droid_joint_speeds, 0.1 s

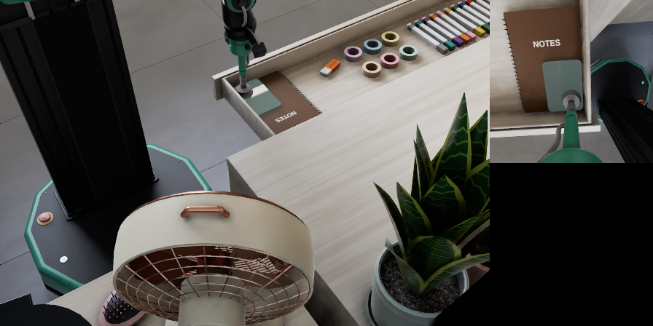R joints -69 56 41 76 0 7 69, 186 337 677, 0 0 -100, 1 -100 0, 40. Torso joints 783. Camera 1105 -164 1597, -59 32 -75, 51 86 -4

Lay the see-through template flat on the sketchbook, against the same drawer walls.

[-0.01, -0.34, 0.01, 0.25, 0.00, 0.08, 0.00, 0.00, 0.000]
